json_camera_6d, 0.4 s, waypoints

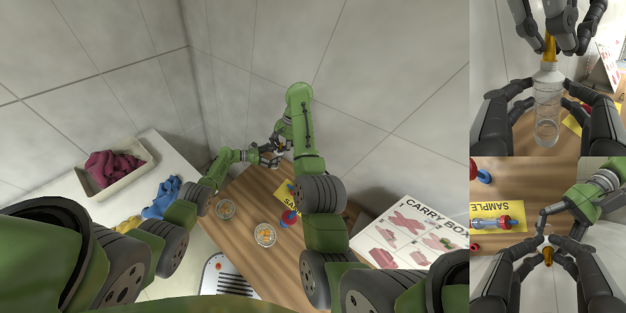R 200 -43 703, -3 60 80, -70 -58 41, 5, tips 18 -12 146, 18 9 146, -18 16 146, -18 -14 147. L 211 -6 772, 100 -1 0, 1 79 -61, 40, tips 18 28 146, 18 -28 146, -18 -28 146, -18 28 146. Base. Camera 762, 0 -60 -80
{"right": {"position": [0.200, -0.043, 0.703], "rotation": [-0.709, 0.553, -0.438, -0.705, -0.580, 0.409], "gripper": 0.005, "thumb": [0.018, -0.012, 0.146], "index": [0.018, 0.009, 0.146], "middle": [-0.018, 0.016, 0.146], "ring": [-0.018, -0.014, 0.147]}, "left": {"position": [0.211, -0.006, 0.772], "rotation": [-0.006, -0.610, -0.793, 0.013, 0.793, -0.610], "gripper": 0.040, "thumb": [0.018, 0.028, 0.146], "index": [0.018, -0.028, 0.146], "middle": [-0.018, -0.028, 0.146], "ring": [-0.018, 0.028, 0.146]}, "base": [0.000, 0.000, 0.000]}

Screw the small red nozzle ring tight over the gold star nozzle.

{"right": {"position": [0.201, -0.043, 0.704], "rotation": [-0.710, 0.552, -0.438, -0.704, -0.581, 0.409], "gripper": 0.037, "thumb": [0.018, -0.026, 0.146], "index": [0.018, 0.026, 0.147], "middle": [-0.018, 0.024, 0.147], "ring": [-0.018, -0.025, 0.147]}, "left": {"position": [0.211, -0.006, 0.771], "rotation": [-0.006, -0.610, -0.793, 0.013, 0.793, -0.610], "gripper": 0.026, "thumb": [0.018, 0.006, 0.138], "index": [0.018, 0.003, 0.134], "middle": [-0.018, 0.003, 0.134], "ring": [-0.018, -0.003, 0.134]}, "base": [0.000, 0.000, 0.000]}
